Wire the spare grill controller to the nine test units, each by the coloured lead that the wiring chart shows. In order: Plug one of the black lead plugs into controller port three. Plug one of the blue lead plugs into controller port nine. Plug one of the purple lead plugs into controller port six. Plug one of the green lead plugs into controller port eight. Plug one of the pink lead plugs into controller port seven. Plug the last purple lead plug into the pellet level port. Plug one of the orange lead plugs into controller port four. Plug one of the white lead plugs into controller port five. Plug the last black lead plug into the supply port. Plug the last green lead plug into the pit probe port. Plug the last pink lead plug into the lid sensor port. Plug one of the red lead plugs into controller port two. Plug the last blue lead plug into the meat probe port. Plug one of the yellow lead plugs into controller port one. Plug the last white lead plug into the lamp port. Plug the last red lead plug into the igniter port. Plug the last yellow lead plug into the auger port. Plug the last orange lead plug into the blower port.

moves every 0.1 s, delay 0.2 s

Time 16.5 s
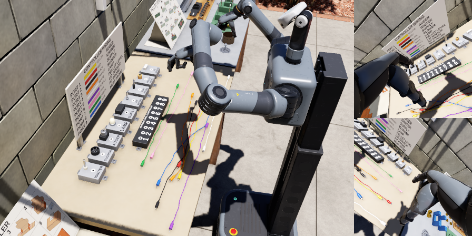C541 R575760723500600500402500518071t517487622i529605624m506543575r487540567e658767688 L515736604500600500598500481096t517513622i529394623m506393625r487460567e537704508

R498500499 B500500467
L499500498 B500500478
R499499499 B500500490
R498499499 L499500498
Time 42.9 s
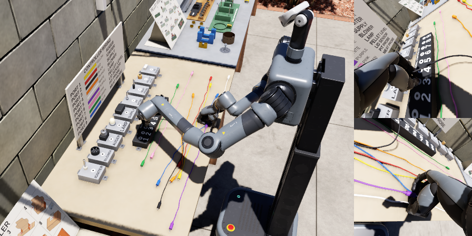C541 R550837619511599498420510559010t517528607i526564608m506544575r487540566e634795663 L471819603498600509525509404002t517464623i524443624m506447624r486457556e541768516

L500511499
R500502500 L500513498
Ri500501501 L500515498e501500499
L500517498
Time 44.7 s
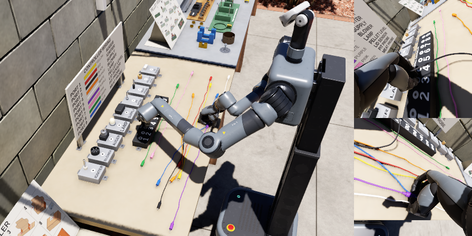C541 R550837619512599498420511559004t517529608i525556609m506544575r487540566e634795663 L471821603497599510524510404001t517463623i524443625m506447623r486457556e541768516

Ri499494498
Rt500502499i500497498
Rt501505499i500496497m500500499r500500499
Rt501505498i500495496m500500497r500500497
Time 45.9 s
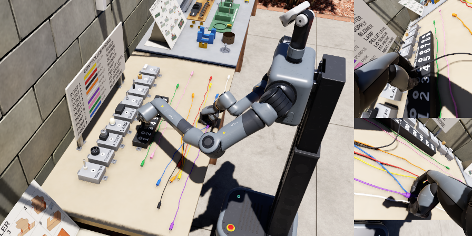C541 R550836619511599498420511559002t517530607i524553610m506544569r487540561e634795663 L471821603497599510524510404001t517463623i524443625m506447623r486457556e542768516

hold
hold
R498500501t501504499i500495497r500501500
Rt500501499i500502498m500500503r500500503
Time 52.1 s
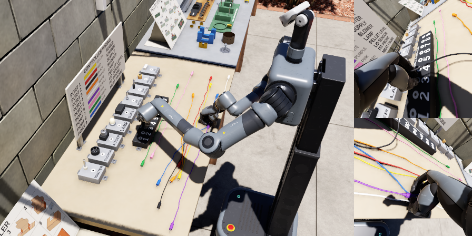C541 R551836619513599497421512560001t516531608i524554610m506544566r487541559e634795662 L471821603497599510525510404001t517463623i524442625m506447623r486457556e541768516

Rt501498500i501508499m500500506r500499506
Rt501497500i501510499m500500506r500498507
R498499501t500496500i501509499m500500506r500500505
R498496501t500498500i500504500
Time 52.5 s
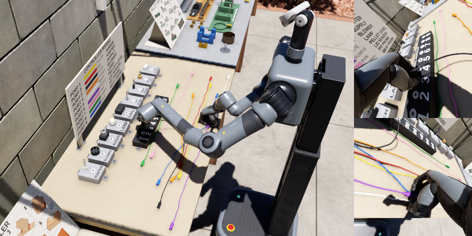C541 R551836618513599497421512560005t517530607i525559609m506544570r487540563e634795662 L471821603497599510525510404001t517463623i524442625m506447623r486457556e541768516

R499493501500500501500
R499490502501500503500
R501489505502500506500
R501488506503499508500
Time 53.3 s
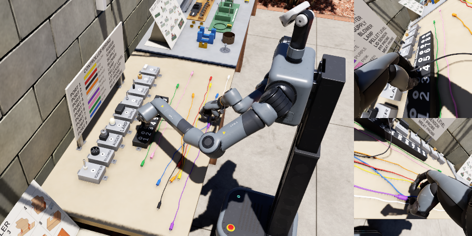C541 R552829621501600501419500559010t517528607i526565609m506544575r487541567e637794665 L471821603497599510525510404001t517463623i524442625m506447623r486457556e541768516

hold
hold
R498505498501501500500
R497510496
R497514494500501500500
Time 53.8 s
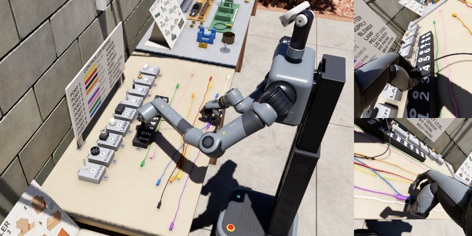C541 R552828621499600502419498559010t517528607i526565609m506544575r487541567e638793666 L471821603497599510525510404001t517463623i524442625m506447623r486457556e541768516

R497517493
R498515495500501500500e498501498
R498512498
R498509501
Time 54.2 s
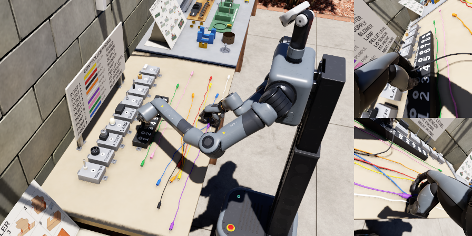C541 R551834619499600503420497560010t517528607i526565609m506544575r487541567e638795664 L471821603497599510525510404001t517463623i524442625m506447623r486457556e542768516

R499506501
R499505501
R498505501t500500501
hold
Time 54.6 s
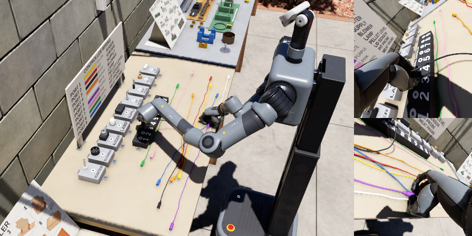C541 R551837618498600503421497561010t517528607i526565609m506544575r487541567e638794664 L471821603497599510525510404001t517462623i524442625m506447623r486457556e542768516

Rt500499502
Ri500497500
R498503501i499495500
R498502501t500499501
Ri499495500
Ri499495500
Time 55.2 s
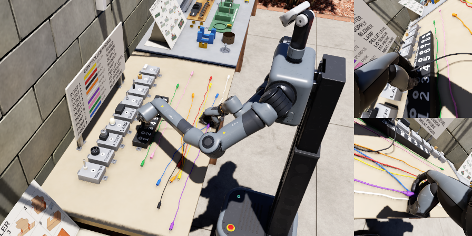C541 R551837618498600502421497561008t517528606i525562609m506544575r487541567e638795664 L471821603497599510525510404001t517462623i524442625m506447623r486457556e541768516

R498502501i499495500
Ri499495500
Ri499495500
R499502501i499495499
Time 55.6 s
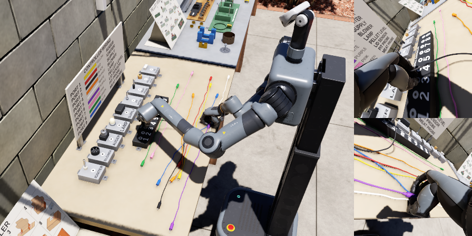C541 R551837618498600502421497561005t517528607i525555609m506544575r487541567e637795664 L471821603497599510525510404001t517462623i524442625m506447623r486457556e541768516

Ri500497499
Rt501502500i500497498m500500499
Rt501504500i500496497m500500497r500500497
hold
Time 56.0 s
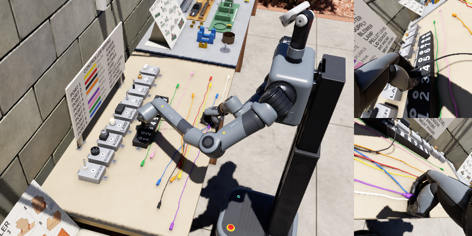C541 R551837618498600503421497561004t517528607i524552610m506544575r487541567e638795664 L471821603497599510525510404001t517462623i524442625m506447623r486457556e542768516

R498502501t500503500m500500497r500500497
Rt500503499i499494497m500500497r500500497
R498502501t500503499m500500497r500500497
Rm500500497r500500497
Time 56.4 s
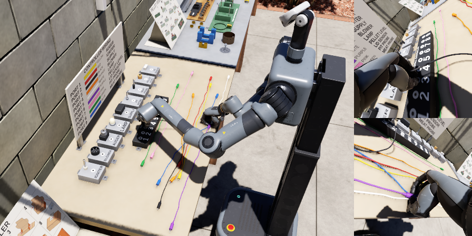C541 R552836618498600502421497561002t517530607i524553610m506544571r487541563e638795664 L471821603497599510525510404001t517462623i524442625m506447623r486457556e541768516

Rt500504499i499493496m500500497r500500497
hold
Rm500500497r500501498
hold
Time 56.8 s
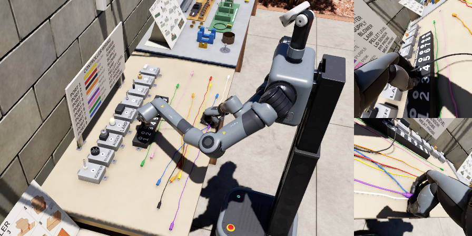C541 R551836618498600503421497561002t517530607i524553610m506544567r487541559e638795664 L471821603497599510525510404001t517462623i524442625m506447623r486457556e541768516

R498501501t501504499m500501499
R498500501t501502499i500497497m500500502r500500502
R498500501t501500500i501506498m500500506r500499505
R499500501t500498500i501511498m500500506r500499505
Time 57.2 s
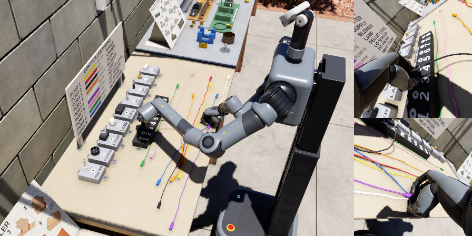C541 R551836618498600503421497561002t517530607i524553610m506544565r487542558e638795664 L471821603497599510525510404001t517462623i524442625m506447623r486457556e541768516

Rt500497501i501510499m500500506r500500506
R498499501m500500505r500500505
R498497500t500499500m500500503
R498495500
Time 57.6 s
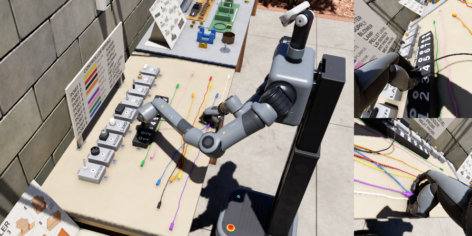C541 R552836618498600503421497561009t517528608i525564609m506544573r487541565e638795664 L471821603497599510525510404001t517462623i524442625m506447623r486457556e542768516

R499493501
R500489504
R501487506
R500489507
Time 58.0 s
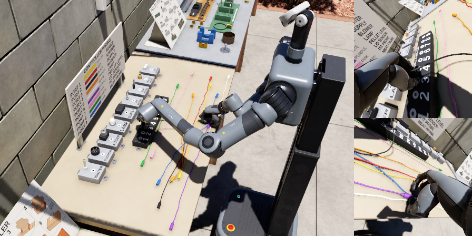C541 R552833618498600503421497561010t517528607i526565609m506544575r487541567e637795664 L471821603497599510525510404001t517462623i524442625m506447623r486457556e542768516

R500492507499499499500
R500496504
hold
hold
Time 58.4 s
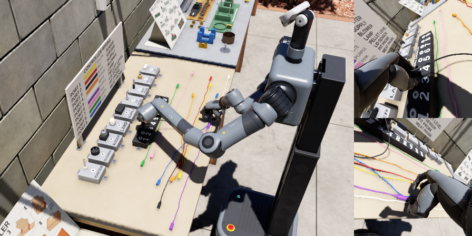C541 R552828621499600502420498560010t517528607i526565609m506544575r487541567e639794665 L471821603497599510525510404001t517462623i524442625m506447623r486457556e542768516

hold
R498493501
R498484501
R499474503e493499502
R500469508
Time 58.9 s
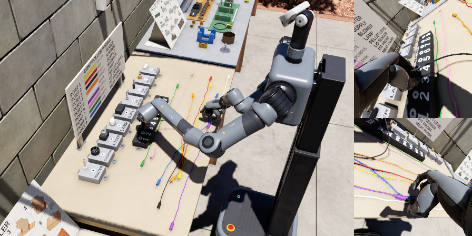C541 R553827621499600502420498560010t517528607i526565609m506544575r487541567e639794666 L471821603497599510525510404001t517462623i524442625m506447623r486457556e542768516

R503474520
R507484532500501500500
R510493542e526484525
R511499547e532478529
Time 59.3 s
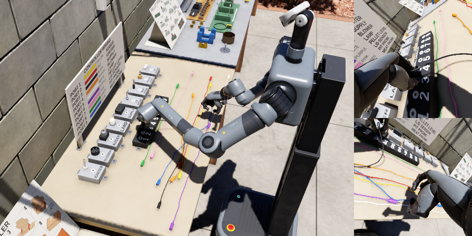C541 R553815625499600501420498560010t517528607i526565609m506544575r487541567e638793668 L471821603497599510524510404001t517462623i524442625m506447623r486457556e542768516

R511501549e535474527
R511502549501501500500e536471523
R511504549e536469520
R511506548e535467517
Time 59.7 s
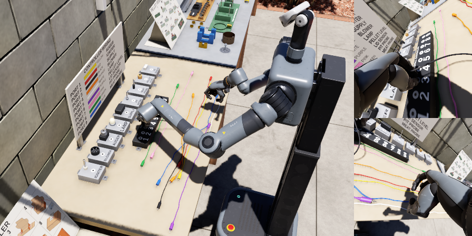C541 R558813645499600501421498561010t517528607i526565609m506544575r487541567e651784679 L471821603497599510525510404001t517462623i524442625m506447623r486457556e541768515

R511509548e532467513
R511511548e529469508
R510513545e524472505
R509516541501501500500e518478503
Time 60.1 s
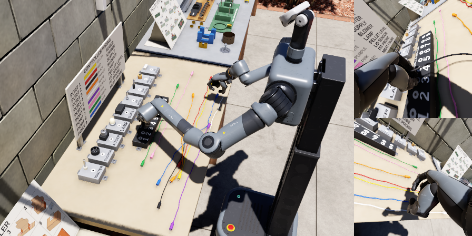C541 R564816666499600501421498562010t517528607i526565609m506544575r487541567e666770687 L471821603497599510525510404001t517462623i524442625m506447623r486457556e542768516

R506520530
R503523518
R500521508
R499516502
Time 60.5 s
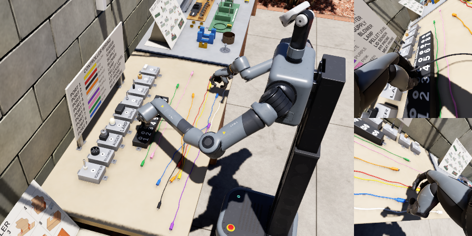C541 R568822683499600501422498562010t517528607i526565609m506544575r487541567e675760689 L471821603497599510525510404001t517462623i524442625m506447623r486457556e542768516

R498508500
hold
hold
hold
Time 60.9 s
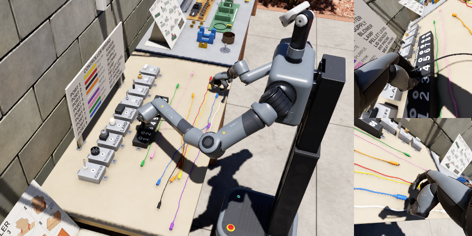C541 R568829685499600502422498562010t517528607i526565609m506544575r487541567e675763687 L471821603497599510525510404001t517462623i524442625m506447623r486457556e542768516

hold
R498505498
R497510496
R496514494499499500500
R496516494
R497515496
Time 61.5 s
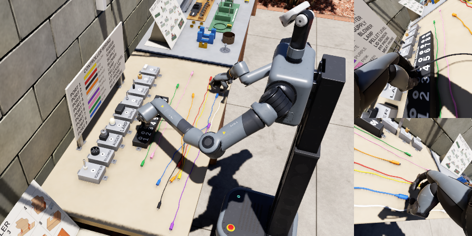C541 R568831684499600502422498562010t517528607i526565609m506544575r487541567e675764686 L471821603497599510525510404001t517462623i524442625m506447623r486457556e542768516

R498512499500499499500
R499508500
R499506501
hold
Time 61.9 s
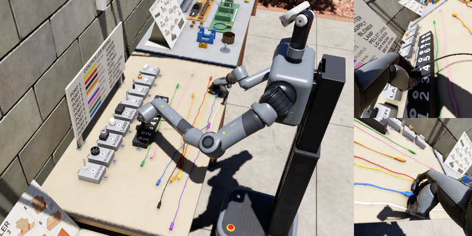C541 R568836682499600501421499561010t517528607i526565609m506544575r487541567e674767685 L471821603497599510525510404001t517462623i524442625m506447623r486457556e542768516

hold
Rt500502501i500498500
Rt500504500i500495500
hold
Ri500495500
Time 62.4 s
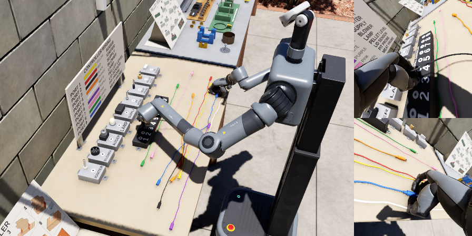C541 R568837682499600501421499561010t517528607i526565609m506544575r487541567e674768684 L471821603497599510525510404001t517462623i524442625m506447623r486457556e541768516

Rt500502501i500496501
Ri500496501
Rt500502500i500495500
Rt500500499i500499499r500500499
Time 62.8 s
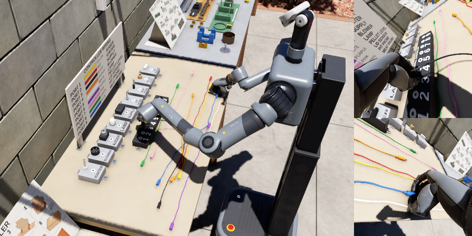C541 R568837682499600501421499561003t517532607i525559609m506544575r487541567e674768684 L471821603497599510525510404001t517462623i524442625m506447623r486457556e541768516

R499502500t501502499i500497498m500500497r500500497
Ri500498498
Rt501504499i500496498m500500497r500500497
Rt500503499m500500497r500500497
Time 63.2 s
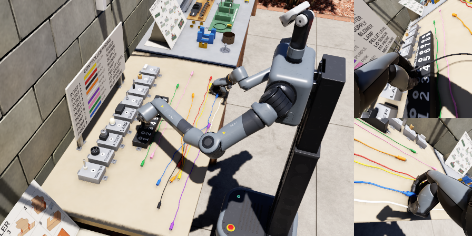C541 R568837682499600501421499561002t517532607i525557609m506544574r487541566e674768684 L471821603497599510525510404001t517462623i524442625m506447623r486457556e542768516

R498502501
Rm500500497r500500497
hold
Ri500497499m500500497r500500497
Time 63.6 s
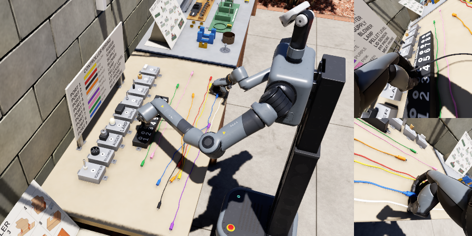C541 R568837682499600501421499561001t517532607i525556608m506544570r487541562e674768684 L471821603497599510525510404001t517462623i524442625m506447623r486457556e542768516

hold
hold
R498498501t501506498i500494497m500500499r500501499 L500506499499500500500t501491497i500506498m500504498
R499492501499500500500t501510497i499491496 L500501500500500500500t500501500i500501500m500501500
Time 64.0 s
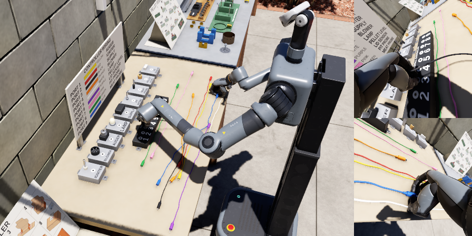C541 R568837682499600501421499561001t517532607i525556608m506544567r487541559e674768684 L471821603497599510525510404001t517462623i524442625m506447623r486457556e542768516

R499484501496498501500t502510496i499491495m500501498r500501499 L500500500i500499500m500499500
R499478500493496502500t502511496i499490495r500501499 Lt500501500i500498500m500498500
R496473497490494503500 L501499500t500501500i500498500m500497500
R493473493487493504500m500500499r500501499e501472516 L501495500t500502500i500498500m500497500
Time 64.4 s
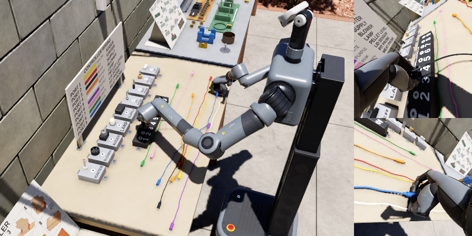C541 R567833682499600497420501560000t516533607i525555608m506545565r487542558e675765686 L471821603497599510525510404005t517465623i525441626m506446624r486457556e542768515

R487474488485492505500 L500489500t500509500i501491499m500488500r500501504
R483476484485491505500 L500483500i501493499m500486500r500503506
R481477482485491505500 L500477500m500490501r500503507
R481479481484491505500 L500472500t500502501i500499500m500497501r500501505
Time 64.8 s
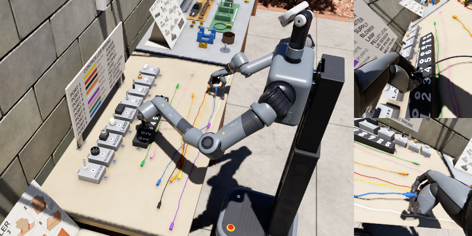C541 R563821678494597477414507550000t516534607i525555609m506545564r486543557e675754692 L471818603497599510525510404017t517470623i525435625m506438624r487458558e541768514

R480479481484491505500 L500468500m500501500r500500504
R480479481484491505500 L500466500
R480479482484491504500 L503467501499499501500m500501500r500500502
R480480482484491504500 L507468502498499503500
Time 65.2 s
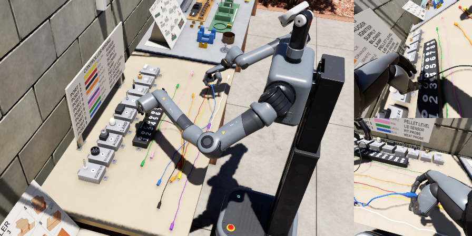C541 R554812669492589454407511536000t516534607i525555609m506545564r486543557e669747698 L471805603497599510525510404025t517474624i525432625m506432624r487460565e540764512

R480480481484491505500 L512469505498499505500
R480480481484491505500 L515470506497499506500
R479482480484491505500 L517471507497499507500
R477485478484491505500t504511495 L517471507497499507500
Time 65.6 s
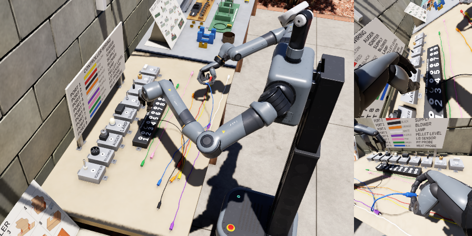C541 R546802660495575434403511520000t516534607i525555609m506545564r486543557e660742704 L474791604491599507526509404025t517474624i525432625m506432624r487460567e539761509

R476488475484491505500 L517472507497500507500
R475489474484491504500 L517472507496499507500
R474490474484491504500 L518473507496499507500
R473491474485491505500 L520475508496499508500
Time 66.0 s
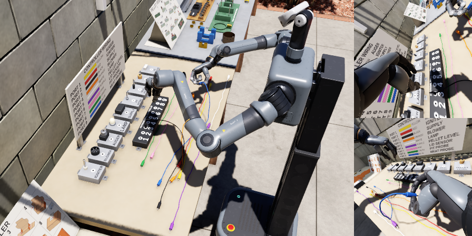C541 R536795649500557418400507505000t516534607i525555609m506545564r486543557e650753703 L481778607480598502526507404025t517474624i525432625m506432624r487460567e538758507

R473490474485491505500 L522480509496499509500
R474490474485491505500 L523484509496499510500
R474491473484492505500 L525487509495499510500
R473491473484492505500 L526488510495498510500
